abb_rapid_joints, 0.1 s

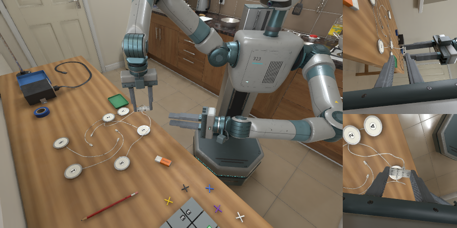R joints -1 133 -18 108 129 -64 -13, 419 -579 108, -1 0 -100, -25 97 0, 54. L joints 78 -9 -91 82 144 -10 24, 466 -451 94, -17 -98 -9, -1 -9 100, 28. Torso joints 522. Camera 974 -422 574, -75 -5 -66, -8 100 1
T_ROB_R: MoveAbsJ [-0.9,133.0,-18.4,108.3,129.3,-63.6,-12.9], vmax, fine, tool0;
T_ROB_R: g_MoveTo 54.4;
T_ROB_L: MoveAbsJ [78.1,-8.8,-91.1,81.8,144.1,-9.7,23.9], vmax, fine, tool0;
T_ROB_L: g_MoveTo 28.1;
Set_torso [522.4];

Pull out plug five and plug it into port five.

T_ROB_R: MoveAbsJ [0.1,133.6,-18.6,111.7,128.9,-62.3,2.1], vmax, fine, tool0;
T_ROB_R: g_MoveTo 44.4;
T_ROB_L: MoveAbsJ [70.2,-17.3,-85.1,72.2,140.6,-13.0,18.6], vmax, fine, tool0;
